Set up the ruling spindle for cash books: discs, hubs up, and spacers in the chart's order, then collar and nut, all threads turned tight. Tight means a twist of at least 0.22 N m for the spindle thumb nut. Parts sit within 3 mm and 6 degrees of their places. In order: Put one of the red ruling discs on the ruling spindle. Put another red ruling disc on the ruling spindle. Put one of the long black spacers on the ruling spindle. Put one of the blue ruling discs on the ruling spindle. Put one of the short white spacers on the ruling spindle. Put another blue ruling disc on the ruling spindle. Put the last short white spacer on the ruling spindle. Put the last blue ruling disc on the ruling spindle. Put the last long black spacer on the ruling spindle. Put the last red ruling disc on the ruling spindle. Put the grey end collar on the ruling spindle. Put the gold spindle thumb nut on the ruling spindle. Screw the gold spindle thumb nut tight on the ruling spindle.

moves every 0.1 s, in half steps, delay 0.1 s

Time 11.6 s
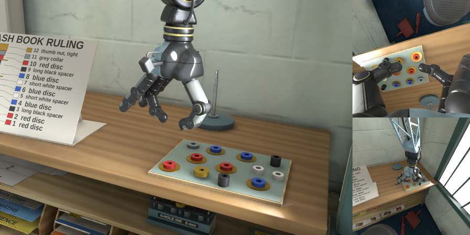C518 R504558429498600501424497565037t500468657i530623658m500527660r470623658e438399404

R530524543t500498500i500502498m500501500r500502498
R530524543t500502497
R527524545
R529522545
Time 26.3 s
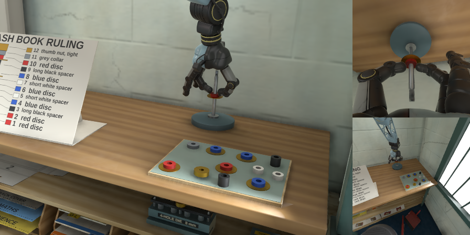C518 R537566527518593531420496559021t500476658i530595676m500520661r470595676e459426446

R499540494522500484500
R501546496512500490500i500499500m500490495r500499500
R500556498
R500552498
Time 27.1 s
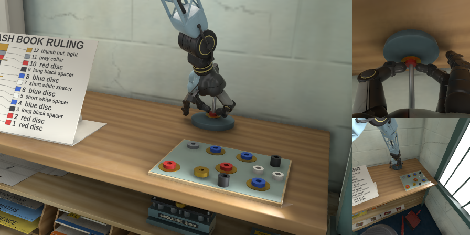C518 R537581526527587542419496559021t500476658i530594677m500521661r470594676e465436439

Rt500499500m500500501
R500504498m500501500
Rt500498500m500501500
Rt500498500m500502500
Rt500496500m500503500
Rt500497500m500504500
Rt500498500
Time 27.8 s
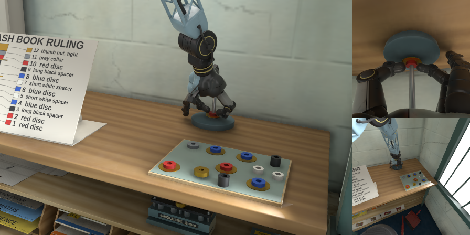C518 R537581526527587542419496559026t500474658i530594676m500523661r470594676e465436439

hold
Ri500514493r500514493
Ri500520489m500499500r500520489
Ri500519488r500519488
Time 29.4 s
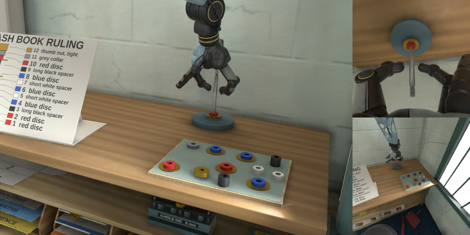C518 R537561526519593532419496559032t500471658i530623659m500526660r470623659e458424442

R501430506468500524500
R497438495473500521500t500499500m500501500
R493446476476502517500
R483468447481502514500
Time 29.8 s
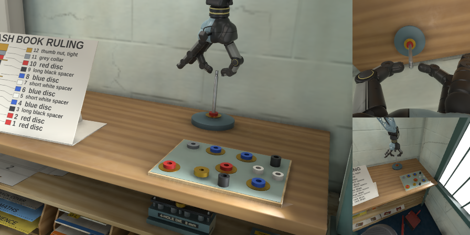C518 R537546525502599511420495560033t500471658i530623659m500527660r470623659e455423453

R470498422488504510500
R462526400493506505500
R460536393497508503500
R460538393498508502500
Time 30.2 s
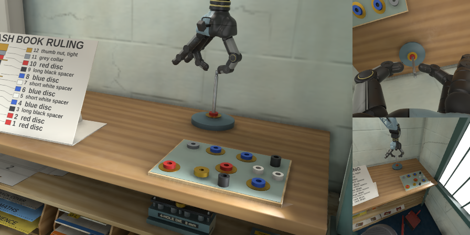C518 R531546509498600503422496563034t500471658i530622659m500527660r470623659e453416445

R459538395500508502500
R459538395500508502500
R460536393500508502500
R459538395500508500500
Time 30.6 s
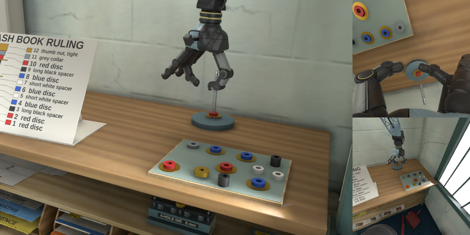C518 R522554488497600503426496567034t500471658i530622659m500527660r470623659e450410434

R461540395500508500500
R459542395500508500500
R459544395500508502500
R461542397500508502500
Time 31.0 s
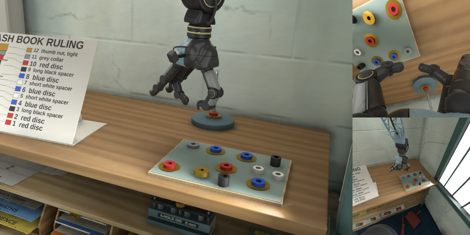C518 R514562467498600504430496571034t500471658i530623659m500527660r470623659e448407423

R461540395498508502500
R460542399498506500500
R463550406500504500500
R473554427500504500500
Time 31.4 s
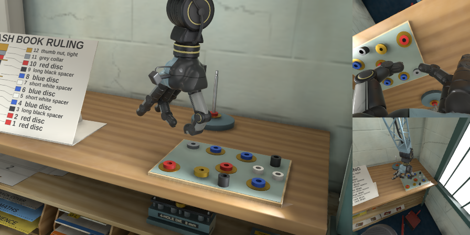C518 R508570449497600503433496574034t500471658i530623659m500527660r470623659e448407416

R485550458
R493536486
R497518497
hold
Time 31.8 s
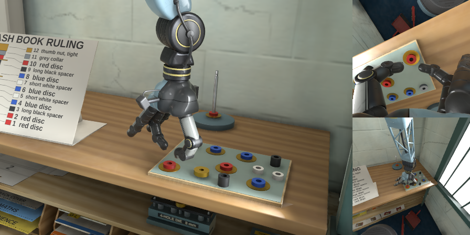C518 R504580438497600503435496575034t500471658i530622659m500527660r470623659e451412411

hold
hold
hold
hold
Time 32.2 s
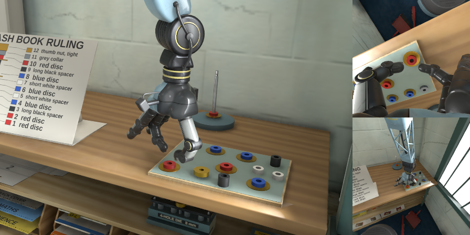C518 R504580438497600503435496575034t500471658i530623659m500527660r470623659e450412411

R497512503
R497524505
R497530505
R500526502t500502500i500502498m500498500r500502498
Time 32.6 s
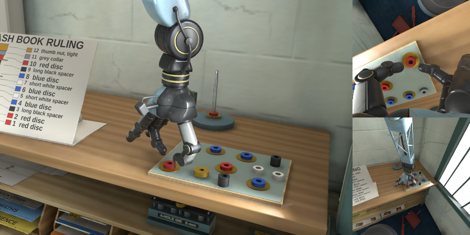C518 R503584439497600503435496575034t500471658i530622659m500527660r470623659e452414412

R498516500t500505500m500494500
Rm500495500
R500502500t500504500m500495500
Rt500503500m500495500
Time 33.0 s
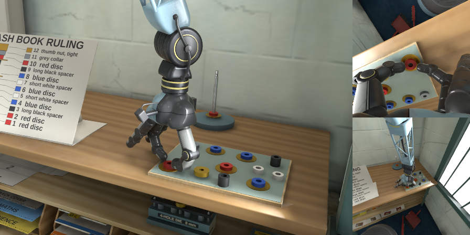C518 R503586439497600503435496575025t500475658i530622660m500523660r470622660e453416413

Rm500495500
Rt500498500m500499500
Rt500500499i500502498m500496498r500502498
Rt500503498i500498501m500494496r500498501
Rt500504498i500494505m500493496r500494505
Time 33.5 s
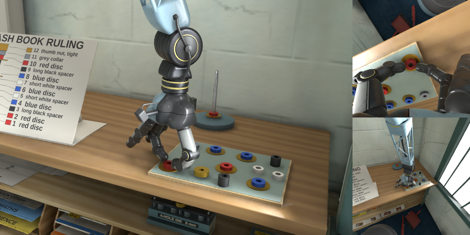C518 R503586439497600503435496575023t500475658i530621660m500520660r470622660e454416413

R500494500i500493506r500492506
R500486500t500505498i500494504m500491497r500494504
R501468504i500495504r500496503
R503450513i500495503r500499501
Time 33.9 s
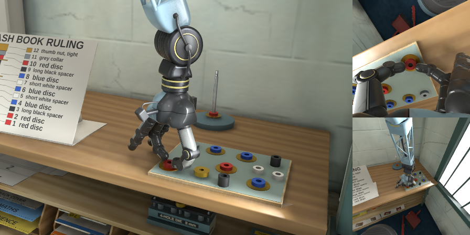C518 R503584439497600503435496575022t500475658i530611668m500520660r470608670e452414412

R513436534i500494504m500492496
R524432560
R535436583t500506497i500495503
R541442597
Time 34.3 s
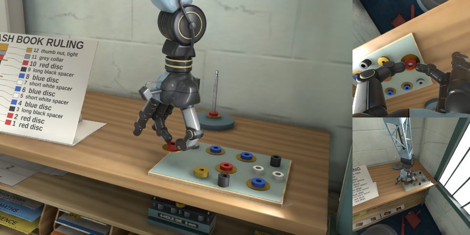C518 R506573445498600503435496575022t500475658i530606671m500520661r470608670e449408415

R540446599
R541444597500498500500
R539444596
R539444596i500498501r500499500
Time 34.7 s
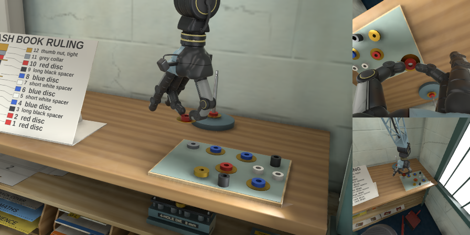C518 R514562464497600503434496575022t500475658i530603673m500520661r470608670e448407424

R539446596
R539446596
R539446596500498500500i500498501r500495503
R541448597r500493504
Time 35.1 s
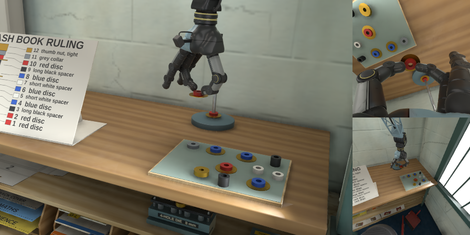C518 R521551484497600503434496575022t500475658i530601674m500520661r470607670e448408434

R540450599
R540450599
R540448599i500499500r500497501
R539448596502498500500
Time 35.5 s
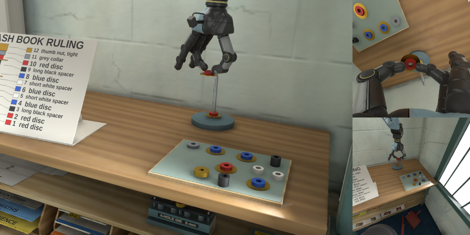C518 R530540503497600503433496574022t500475658i530600674m500520661r470601674e450412445

R537454592
R536464588i500497501r500497501
R530484572500500498500
R517512545i500496501r500497501
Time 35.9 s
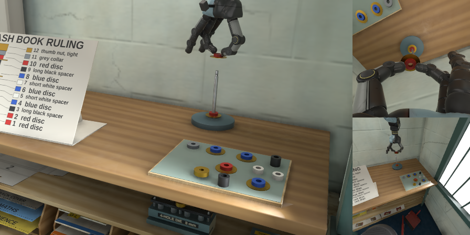C518 R537531522496600503433495574022t500475658i530598675m500520661r470597675e453420456

R506524518
R503516503
hold
hold
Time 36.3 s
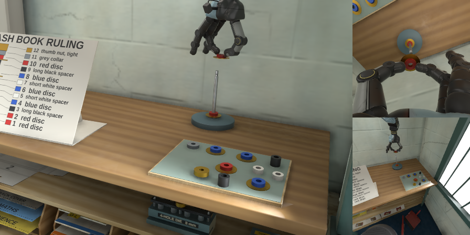C518 R540534528497600503433496574022t500475658i530594676m500520661r470595676e455426461

hold
hold
R493518496
R487536493
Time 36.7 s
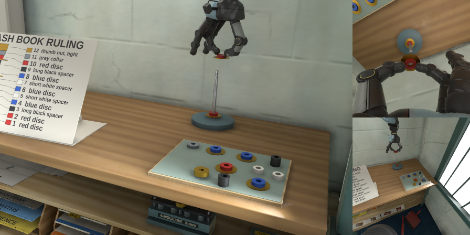C518 R540534528497600503433496574022t500475658i530594676m500520661r470595676e455425460

R486546491
R489540494
R493530496
R498522500
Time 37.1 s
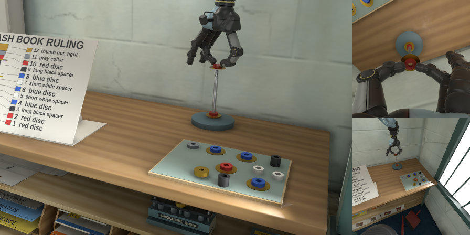C518 R537542527497600503433496574022t500475658i530594676m500520661r470595676e455426460

R500520500
R500524500
R500528500
R500534500500500498500
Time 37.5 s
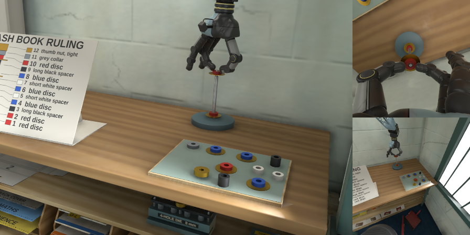C518 R537547527497600503433495574022t500475658i530594676m500520661r470595676e456428460

R500538500506500491500
R498542498514500485500
R497544495522500476500
R497550495527500471500
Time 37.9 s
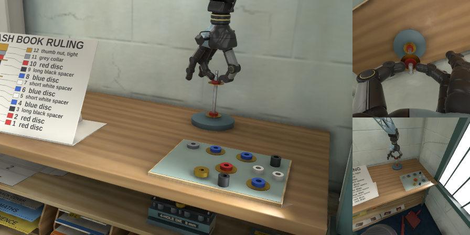C518 R537555527504600509432496574022t500475658i530594676m500520661r470595676e457428459

R497554495529500469500
R497554495529500469500
R497552495527500471500
R498550498524500473500
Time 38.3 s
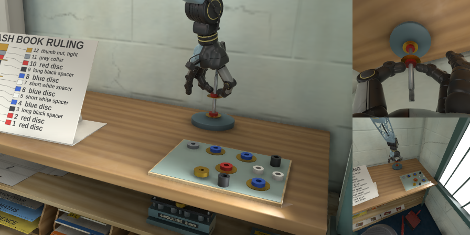C518 R537566527524593527432496573022t500475658i530594676m500520661r470595676e456423452

R498548498516498481500
R498548498511498488500
R500542498
R500532498
